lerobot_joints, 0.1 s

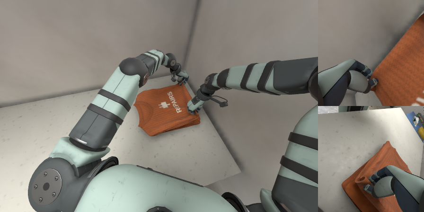R joints 135 4 23 100 7 -43 -110, 464 -100 106, 19 -32 -93, -47 80 -38, 3, tips 14 34 104, 16 50 105, 4 48 104, -11 46 103. L joints 111 -10 -6 47 -42 -29 -19, 648 8 110, 0 2 -100, -50 87 2, 2, tips 15 -35 102, 16 -49 105, 4 -49 104, -11 -45 103. Torso joints 686. Base. Head 15 56. Camera 124 18 607, 54 14 -83, 26 -97 0
{"right_j1.pos": 135.2, "right_j2.pos": 4.3, "right_j3.pos": 23.3, "right_j4.pos": 99.6, "right_j5.pos": 6.5, "right_j6.pos": -42.7, "right_j7.pos": -109.9, "right_grip.pos": 3, "right_thumb_x.pos": 13.8, "right_thumb_y.pos": 33.7, "right_thumb_z.pos": 103.7, "right_index_x.pos": 15.8, "right_index_y.pos": 49.5, "right_index_z.pos": 105.1, "right_middle_x.pos": 3.9, "right_middle_y.pos": 48.4, "right_middle_z.pos": 104.5, "right_ring_x.pos": -10.5, "right_ring_y.pos": 45.5, "right_ring_z.pos": 103.0, "left_j1.pos": 110.6, "left_j2.pos": -10.5, "left_j3.pos": -5.8, "left_j4.pos": 46.8, "left_j5.pos": -41.6, "left_j6.pos": -29.0, "left_j7.pos": -18.5, "left_grip.pos": 2, "left_thumb_x.pos": 14.7, "left_thumb_y.pos": -34.9, "left_thumb_z.pos": 102.2, "left_index_x.pos": 16.2, "left_index_y.pos": -49.4, "left_index_z.pos": 105.4, "left_middle_x.pos": 3.9, "left_middle_y.pos": -48.7, "left_middle_z.pos": 104.3, "left_ring_x.pos": -11.3, "left_ring_y.pos": -44.8, "left_ring_z.pos": 102.7, "t1.pos": 685.8, "forward.pos": 0.0, "left.pos": 0.0, "turn_left.pos": 0.0, "pan.pos": 15.0, "tilt.pos": 56.1}

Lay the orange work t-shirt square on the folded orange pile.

{"right_j1.pos": 135.1, "right_j2.pos": 4.3, "right_j3.pos": 23.1, "right_j4.pos": 99.6, "right_j5.pos": 6.5, "right_j6.pos": -42.6, "right_j7.pos": -110.1, "right_grip.pos": 0, "right_thumb_x.pos": 17.2, "right_thumb_y.pos": 61.1, "right_thumb_z.pos": 88.5, "right_index_x.pos": 16.7, "right_index_y.pos": 30.5, "right_index_z.pos": 96.6, "right_middle_x.pos": 3.8, "right_middle_y.pos": 41.3, "right_middle_z.pos": 101.5, "right_ring_x.pos": -10.8, "right_ring_y.pos": 44.6, "right_ring_z.pos": 101.8, "left_j1.pos": 110.2, "left_j2.pos": -10.5, "left_j3.pos": -5.6, "left_j4.pos": 46.2, "left_j5.pos": -41.4, "left_j6.pos": -29.2, "left_j7.pos": -18.4, "left_grip.pos": 0, "left_thumb_x.pos": 16.4, "left_thumb_y.pos": -58.9, "left_thumb_z.pos": 89.1, "left_index_x.pos": 16.6, "left_index_y.pos": -30.3, "left_index_z.pos": 97.0, "left_middle_x.pos": 4.2, "left_middle_y.pos": -41.0, "left_middle_z.pos": 100.8, "left_ring_x.pos": -10.7, "left_ring_y.pos": -43.4, "left_ring_z.pos": 102.0, "t1.pos": 685.8, "forward.pos": 0.0, "left.pos": 0.1, "turn_left.pos": 0.0, "pan.pos": 14.9, "tilt.pos": 56.1}
